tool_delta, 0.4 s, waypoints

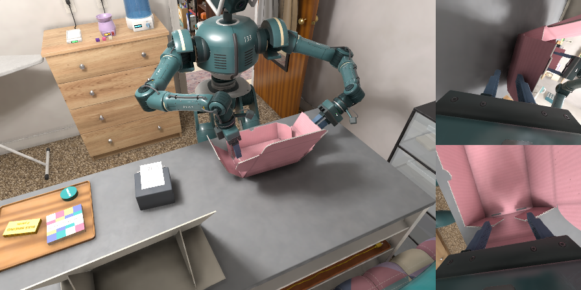R 36 711 786, 22 97 6, 34 -1 -94, 77. L 355 734 908, -73 63 -26, -60 -78 -21, 34. Base. Camera 805, -2 66 75, 100 3 0

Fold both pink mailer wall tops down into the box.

R498501510502500500501 L501538522493500500505 B500500500
